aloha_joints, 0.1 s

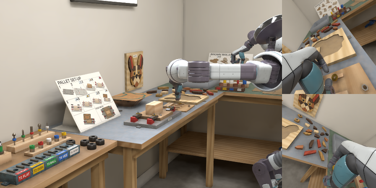R joints -27 98 89 135 81 -83 53, 569 -332 224, -1 0 -100, 100 -1 -1, 14, tips 22 34 153, 23 82 155, 8 55 93. L joints 138 70 -106 112 108 -47 -26, 689 273 40, 3 -3 -100, -50 87 -4, 10, tips 24 -37 133, 26 -79 135, 8 -54 93. Torso joints 287. Base. Camera -806 2355 555, 65 -74 -18, -75 -66 -1
[2.402, 1.230, -1.852, 1.956, 1.877, -0.824, -0.457, 0.08, 0.024, -0.037, 0.133, 0.026, -0.079, 0.135, 0.008, -0.054, 0.093, -0.475, 1.703, 1.553, 2.353, 1.421, -1.457, 0.929, 0.11, 0.022, 0.034, 0.153, 0.023, 0.082, 0.155, 0.008, 0.055, 0.093, 0.287, 0.000, 0.000, 0.000]

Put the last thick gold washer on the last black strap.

[2.401, 1.233, -1.854, 1.964, 1.870, -0.820, -0.451, 0.08, 0.024, -0.037, 0.133, 0.026, -0.079, 0.136, 0.008, -0.054, 0.093, -0.475, 1.703, 1.553, 2.354, 1.421, -1.457, 0.929, 0.12, 0.022, 0.034, 0.153, 0.023, 0.082, 0.154, 0.008, 0.055, 0.092, 0.287, 0.000, 0.000, 0.000]
